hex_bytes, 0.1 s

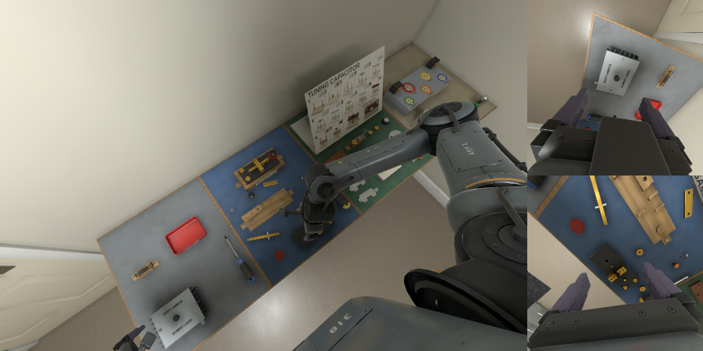R 145 808 141, 0 100 0, -11 0 99, 94. L -298 737 -199, 0 99 14, -69 -10 71, 94. Base. Head -36 69. Camera 956, 0 93 36, 100 0 0

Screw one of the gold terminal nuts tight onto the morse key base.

7F783E84D800800790000800800800800800800000800800800800800
